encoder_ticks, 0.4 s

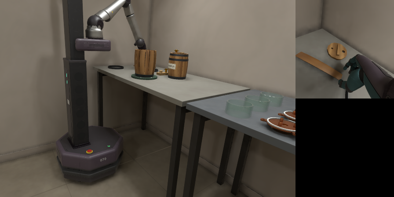R joints -16 55 -10 100 142 16 -127, 605 118 848, -1 17 -98, 100 5 0, 20, tips 15 22 124, 15 71 125, 6 44 74, -10 40 66, -21 39 59. Torso joints 748. Base. Camera -486 -1409 1073, 57 76 -29, 81 -58 6
1871,2674,1938,3183,3663,2234,607,20,15,22,124,15,71,125,6,44,74,-10,40,66,-21,39,59,748,0,0,2048

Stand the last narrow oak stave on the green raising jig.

1853,2728,1916,3164,3708,2271,591,23,15,20,124,15,73,125,6,44,74,-10,41,66,-21,39,60,748,0,0,2048
